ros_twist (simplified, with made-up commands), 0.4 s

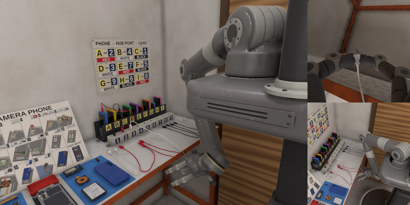R 358 -172 692, 68 -41 -61, 35 91 -22, 5, tips 0 -18 157, 30 126 155, 0 10 160, -30 126 156. Base. Camera -108 535 1267, 68 -68 -27, -72 -70 -4

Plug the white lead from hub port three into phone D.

twist: {linear: {x: 0.013, y: -0.002, z: -0.009}, angular: {x: -0.26, y: 0.01, z: -0.24}}
gripper: {position: 0.000}
thumb: {thumb_x: 0.000, thumb_y: 0.000, thumb_z: 0.000}
index: {index_x: 0.000, index_y: 0.000, index_z: 0.000}
middle: {middle_x: 0.000, middle_y: 0.000, middle_z: 0.000}
ring: {ring_x: 0.000, ring_y: 0.000, ring_z: 0.000}
cmd_vel: {linear: {x: 0.000, y: 0.000}, angular: {z: 0.000}}
